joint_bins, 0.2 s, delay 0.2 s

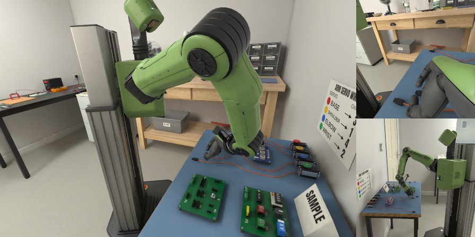R joints -50 126 118 45 92, 280 -205 31, -58 26 -77, 37 93 4, 10, tips 18 29 107, 18 65 108, 6 43 74, -10 41 66. Torso joints 500. Base. Camera 163 -745 405, 3 93 -38, 100 -5 -5

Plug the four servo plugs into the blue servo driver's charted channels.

128 128 128 128 128 26 128 128 128 128 128 128 128 128 128 128 128 128 128 128 128 125
